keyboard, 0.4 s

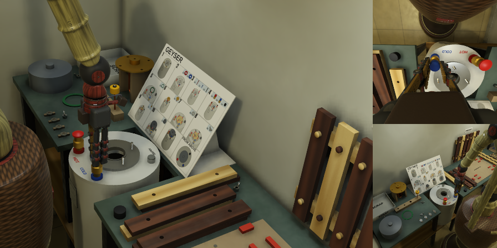R -201 884 1191, -1 100 -1, -57 0 82, 28. Base. Camera 986, 4 54 84, 100 -7 0

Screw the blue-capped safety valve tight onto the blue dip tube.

> z15
